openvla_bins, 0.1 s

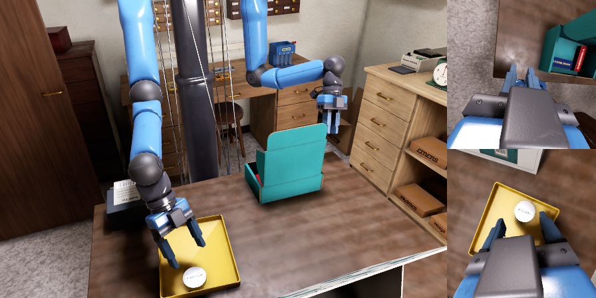R -87 246 728, 40 90 16, -70 41 -58, 72. L 381 -67 1082, -2 100 9, -95 1 -31, 22. Base. Camera 1536, -5 -84 -54

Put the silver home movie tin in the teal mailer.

129 134 127 128 131 129 196 128 128 128 128 128 128 61 128 128 128
